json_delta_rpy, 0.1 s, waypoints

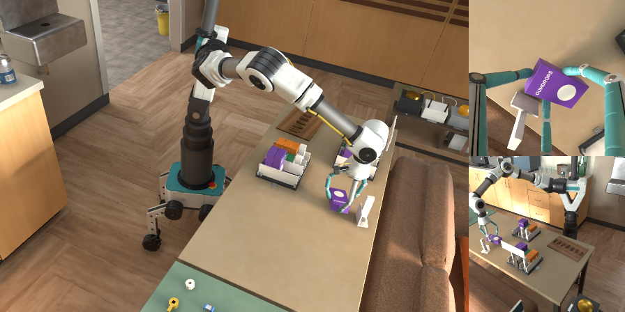R 566 -550 863, -8 3 -100, 5 100 3, 58, tips 0 -32 198, 32 17 199, -32 18 199. Base. Camera 211 -1506 1781, -1 78 -63, 99 8 8

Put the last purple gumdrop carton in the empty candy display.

{"arm": {"position": {"x": -84.1, "y": -74.7, "z": 24.3}, "rotation": {"roll": -31.6, "pitch": 9.0, "yaw": -11.3}, "grip": 0.25, "thumb": {"thumb_x": 0.0, "thumb_y": 13.2, "thumb_z": -2.4}, "index": {"index_x": -26.8, "index_y": -10.4, "index_z": -7.0}, "middle": {"middle_x": 27.0, "middle_y": -10.0, "middle_z": -7.0}}}
